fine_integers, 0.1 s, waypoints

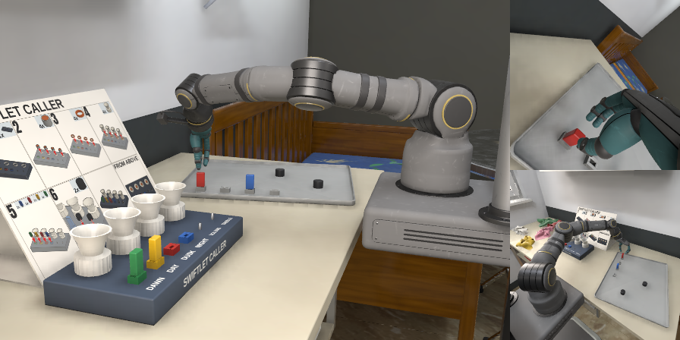R 612 -95 74, 0 0 -100, 16 -99 0, 26, tips 13 20 104, 21 58 105, 5 59 105. Base. Camera 68 1139 395, 30 -92 -24, -95 -31 1
61191,-9544,7444,31299,2567,-21,2558,1261,2014,10444,2052,5800,10541,540,5864,10535,0,0,0

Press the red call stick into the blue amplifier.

61151,-9527,7446,31325,2716,-61,2451,1269,1989,10446,2050,5807,10539,537,5898,10530,-1,-24,-8
